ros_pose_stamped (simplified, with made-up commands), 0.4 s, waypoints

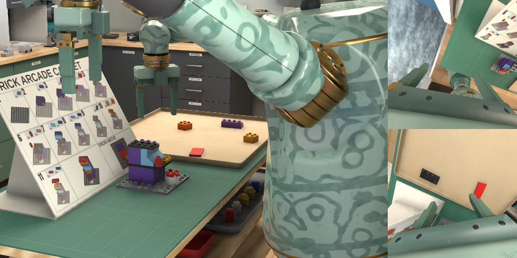R 474 -375 118, -1 -1 -100, -86 -52 1, 78. L 446 216 307, 0 0 -100, 0 -100 0, 110. Base. Camera 51 1220 499, 19 -95 -25, -98 -20 1
right_pose: {position: {x: 0.4744, y: -0.3748, z: 0.1177}, orientation: {x: 0.871, y: -0.491, z: -0.001, w: 0.007}}
right_gripper: {position: 0.0777}
left_pose: {position: {x: 0.4460, y: 0.2163, z: 0.3066}, orientation: {x: -1.000, y: 0.000, z: 0.000, w: 0.000}}
left_gripper: {position: 0.1100}
base: {forward: 0.0000, left: 0.0000, turn_left: 0.000}

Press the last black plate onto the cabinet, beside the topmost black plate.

right_pose: {position: {x: 0.4974, y: -0.4097, z: 0.1009}, orientation: {x: 0.738, y: -0.675, z: -0.002, w: 0.003}}
left_pose: {position: {x: 0.4462, y: 0.2166, z: 0.3064}, orientation: {x: -1.000, y: 0.000, z: 0.000, w: 0.000}}
base: {forward: 0.0000, left: 0.0001, turn_left: 0.000}
